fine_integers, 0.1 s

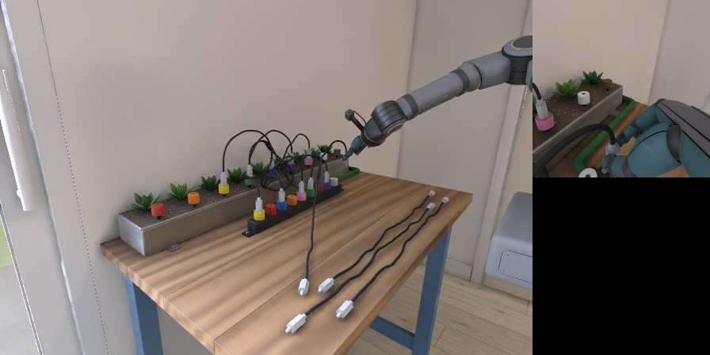R 582 -73 126, 63 11 -77, 17 -99 0, 3, tips 13 29 104, 14 52 105, 6 38 53. Base. Camera 128 773 354, 65 -70 -30, -73 -68 -1
58170,-7335,12562,-28917,-2431,-10482,296,1329,2923,10416,1361,5167,10515,561,3790,5269,0,0,0

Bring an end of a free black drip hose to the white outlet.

61176,-6975,10412,-28691,-1267,-11837,0,1456,3957,10096,1498,4138,10191,560,3792,5260,0,-2,2
